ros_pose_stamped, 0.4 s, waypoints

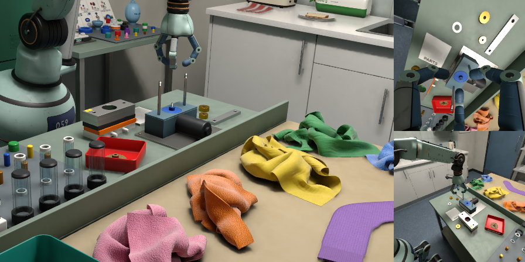R 491 -96 162, 1 -1 -100, 98 -19 1, 41, tips 0 -29 133, 25 14 133, -25 14 132. Base. Camera 1171 -1480 570, -37 86 -36, 91 42 6
pose: {position: {x: 0.4914, y: -0.0964, z: 0.1622}, orientation: {x: 0.770, y: 0.638, z: 0.001, w: 0.007}}
gripper: {position: 0.0412}
thumb: {thumb_x: 0.0000, thumb_y: -0.0287, thumb_z: 0.1329}
index: {index_x: 0.0247, index_y: 0.0141, index_z: 0.1328}
middle: {middle_x: -0.0248, middle_y: 0.0143, middle_z: 0.1321}
base: {forward: 0.0000, left: 0.0000, turn_left: 0.000}

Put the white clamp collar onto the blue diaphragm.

pose: {position: {x: 0.4560, y: -0.0155, z: 0.0316}, orientation: {x: 0.770, y: 0.638, z: 0.001, w: 0.005}}
gripper: {position: 0.0411}
index: {index_x: 0.0248, index_y: 0.0143, index_z: 0.1329}
middle: {middle_x: -0.0249, middle_y: 0.0145, middle_z: 0.1321}
base: {forward: -0.0001, left: 0.0001, turn_left: 0.000}
